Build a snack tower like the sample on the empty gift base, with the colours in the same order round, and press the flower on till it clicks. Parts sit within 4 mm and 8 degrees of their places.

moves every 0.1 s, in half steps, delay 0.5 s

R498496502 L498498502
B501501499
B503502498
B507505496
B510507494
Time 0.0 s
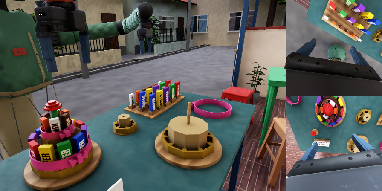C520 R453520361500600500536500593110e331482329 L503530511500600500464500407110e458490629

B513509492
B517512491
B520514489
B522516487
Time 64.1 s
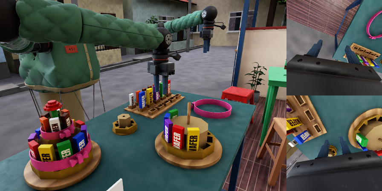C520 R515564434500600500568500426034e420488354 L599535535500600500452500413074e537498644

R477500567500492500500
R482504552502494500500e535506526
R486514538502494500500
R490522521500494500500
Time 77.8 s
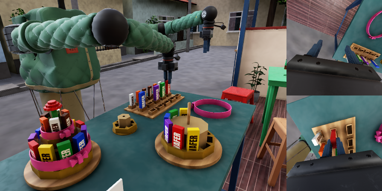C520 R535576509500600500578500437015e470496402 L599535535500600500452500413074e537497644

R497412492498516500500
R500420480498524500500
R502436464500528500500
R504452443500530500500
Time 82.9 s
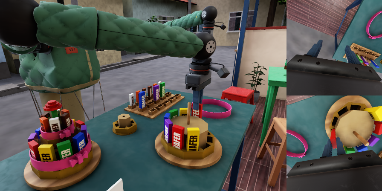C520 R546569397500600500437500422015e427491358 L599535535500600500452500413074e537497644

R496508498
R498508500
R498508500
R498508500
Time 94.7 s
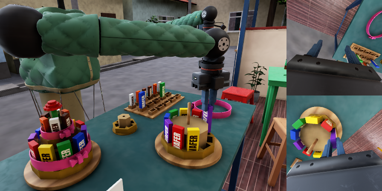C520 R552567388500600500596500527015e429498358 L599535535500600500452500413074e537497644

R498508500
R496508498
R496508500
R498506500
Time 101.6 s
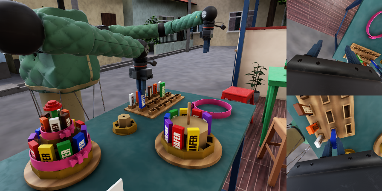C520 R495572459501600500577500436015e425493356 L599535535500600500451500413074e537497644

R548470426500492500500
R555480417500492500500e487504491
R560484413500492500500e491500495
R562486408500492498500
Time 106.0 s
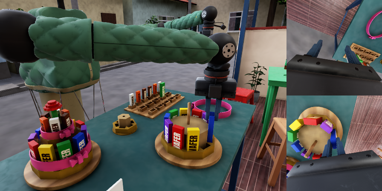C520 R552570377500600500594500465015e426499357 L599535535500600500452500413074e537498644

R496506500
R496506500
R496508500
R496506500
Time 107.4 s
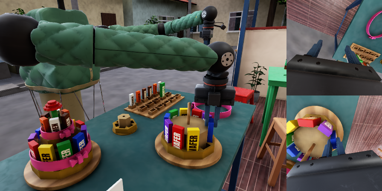C520 R552575377500600500594500465016e426502357 L599535535500600500452500413074e537498644

R496476500
R496462500
R494452505
R494452515500502500508
R491464529500504500500
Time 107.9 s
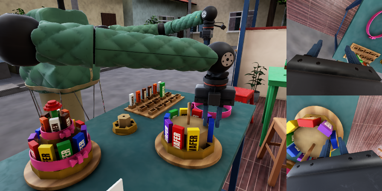C520 R552575377500600500594500465026e426501357 L599535535500600500452500413074e537498644

R487480548500506500500
R481490567500506500500
R477494583502506500500
R474496593502506500500
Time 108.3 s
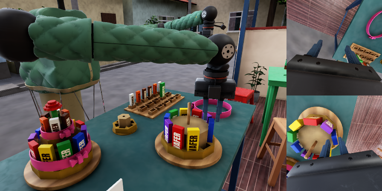C520 R551567378500600500594500465026e426497356 L599535535500600500452500413074e537498644

R475496599500506500500
R475496601500508500500
R474496606500508502500e533498522
R474496604502508502500e535496524
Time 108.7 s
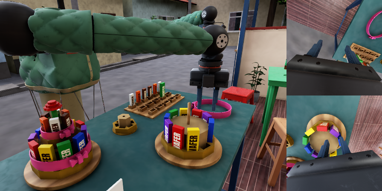C520 R549564389500600500592499461034e426496357 L599535535500600500452500413074e537498644

R474494604502508500500
R473496602500506500500
R473496602500506500500
R474496604502508500500
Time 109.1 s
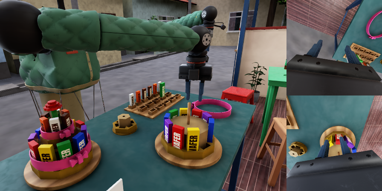C520 R544564411501600500590499456034e429494359 L599535535500600500452500413074e537498644

R472496604502508500500
R473496602500506500500
R474494604500506500500
R474494604500508502500
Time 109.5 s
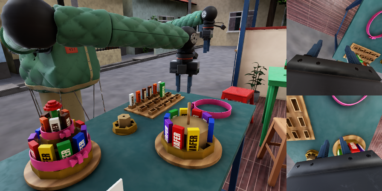C520 R539563433500600500587500452034e435493363 L599535535500600500452500413074e537497644

R473496602502508502500e552500550
R472496604502506500500e550500551
R475494595500506500500
R476494589500506500500
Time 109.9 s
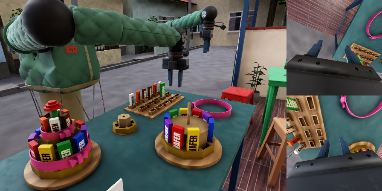C520 R534563456500600500585500447034e443492370 L599535535500600500452500413074e537497644

R481496577500506500500
R483500564500506500500
R485508548
R489520529502504500500
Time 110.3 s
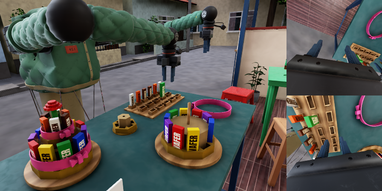C520 R529563477500600500582500442034e453491380 L599535535500600500451500413074e537497644

R492526515
R495522507
R496512502
hold
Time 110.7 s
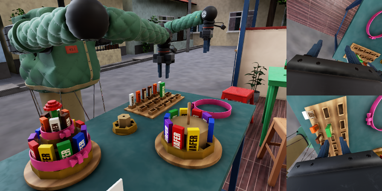C520 R526563493500600500579500439034e459491388 L599535535500600500451500413074e537497644

hold
hold
R498508500500502498500
R500522500
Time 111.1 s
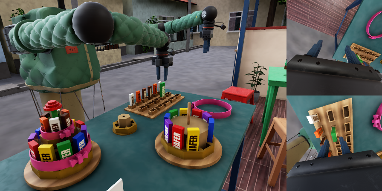C520 R525568496499600501578501438034e461494389 L599535535500600500451500413074e537497644

R498530498498502498500
R498528498
R498522500500500500500
R496514500
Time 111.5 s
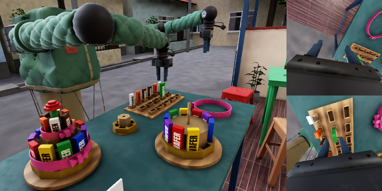C520 R525569496500600500578500437034e461494389 L599535535500600500452500413074e537497644

R496506500
hold
hold
R498496498500500500477
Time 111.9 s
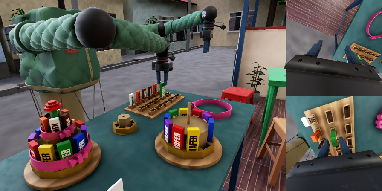C520 R525575496500600500577500437034e461498389 L599535535500600500452500413074e537497644

hold
hold
R498498500
hold
hold
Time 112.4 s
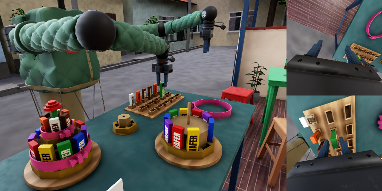C520 R525577496500600500577500437034e461498389 L599535535500600500452500413074e537497644

R498498500500500498494
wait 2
R498482500
R498466498
R497450494
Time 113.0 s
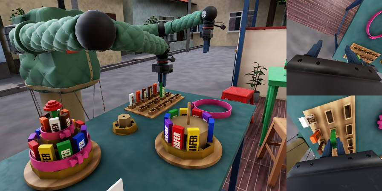C520 R525577496500600500577500437015e461498389 L599535535500600500452500413074e537497644

R497446488500502500500
R501450474500504500500
R505462455500504500500
R508470431500504500500
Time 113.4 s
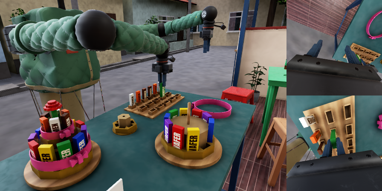C520 R525574496501600500577499437015e461496389 L599535535500600500452500413074e537497644

R510472414500506500500e463490458
R513470402500506500500e459488456
R513468400500506500500
R514468396500506500500
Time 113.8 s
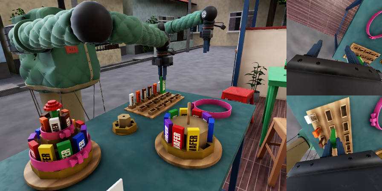C520 R525565492501600500576499435015e458491385 L599535535500600500451500413074e537497644

R514468396500506500500
R514470396500506500500
R515470398498506500500
R514468394498506500500
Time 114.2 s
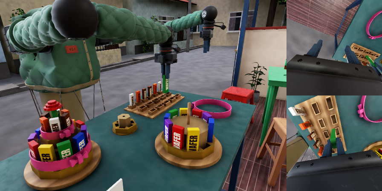C520 R528559473501600500574500432015e447488374 L599535534500600500451500413074e537497644

R514468394500506500500
R514468396500506500500
R515468398500506500500e476492485
R514468396500506500500
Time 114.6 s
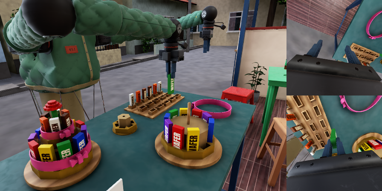C520 R532553451500600500571500429015e437486365 L599535535500600500452500413074e537497644

R515468398498506500500
R514468396498506500500
R514468394500506498500
R514468394500508498500
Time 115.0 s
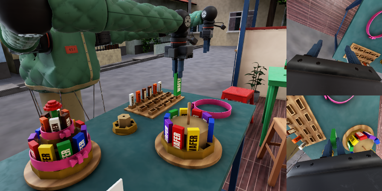C520 R536547428500600500567500426015e428484359 L599535535500600500452500413074e537498644

R512468396
R513470400498506500500
R513472402500506500500
R513482416500506500500
